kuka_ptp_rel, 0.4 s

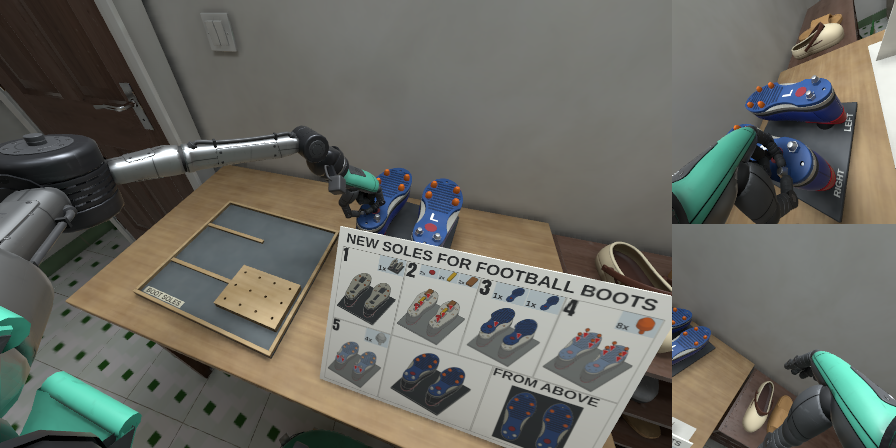R joints -2 128 37 88 117 -77 21, 481 -335 551, 0 0 -100, 100 0 0, 96, tips 15 -12 123, 21 106 124, 4 106 125, -13 107 122, -28 104 102. L joints 88 49 -93 91 92 -45 -14, 565 139 134, 0 1 -100, -62 79 1, 4, tips 19 -33 107, 19 -59 108, 6 -45 63, -10 -43 56, -22 -42 51. Torso joints 259. Base. Head 20 39. Camera 128 29 554, 66 27 -71, 34 -94 -4

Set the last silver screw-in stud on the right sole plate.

R: PTP_REL {A1 0.09, A2 -0.07, A3 -0.03, A4 0.10, A5 -0.03, A6 -0.02, A7 0.03}
L: PTP_REL {A1 -5.32, A2 -4.51, A3 8.47, A4 -10.05, A5 12.37, A6 -11.19, A7 -28.94}
L: GRIP(0.0)
L: SET_thumb({thumb_x -0.6, thumb_y 2.8, thumb_z 1.9})
L: SET_index({index_x -0.6, index_y -4.1, index_z 2.6})
